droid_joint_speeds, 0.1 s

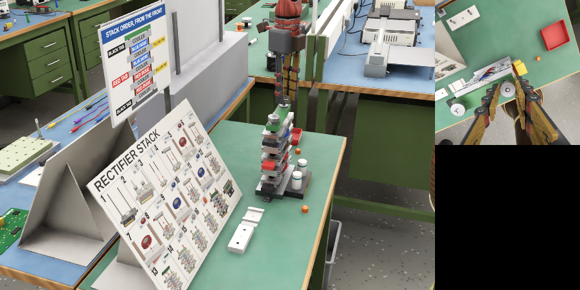R joints 28 21 36 90 -1 33 -165, 520 -262 246, -1 0 -100, -68 -74 1, 28. Torso joints 425. Camera 665 861 703, 3 -88 -48, -100 -2 -2

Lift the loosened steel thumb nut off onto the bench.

[0.00, 0.00, 0.00, 0.00, 0.00, 0.00, 0.00, 1.00, 0.000]
